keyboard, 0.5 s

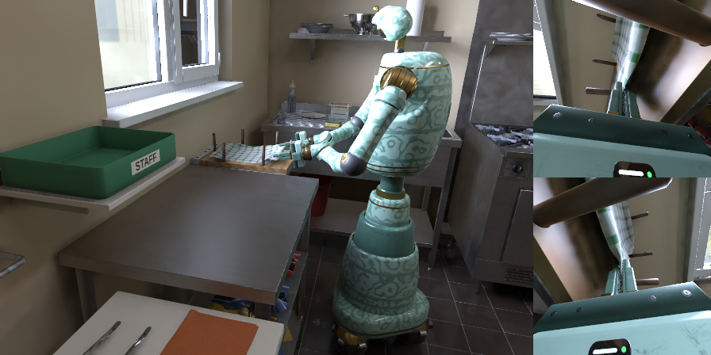R 89 485 1793, -97 21 15, -20 -98 4, 4. L 56 487 1622, -96 21 16, 21 98 -3, 3. Base. Camera 1413, 1 34 94, 100 -3 0

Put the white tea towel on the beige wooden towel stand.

R> d12 f7 s2 j1 x4 L> d12 f6 s3 j1 x3
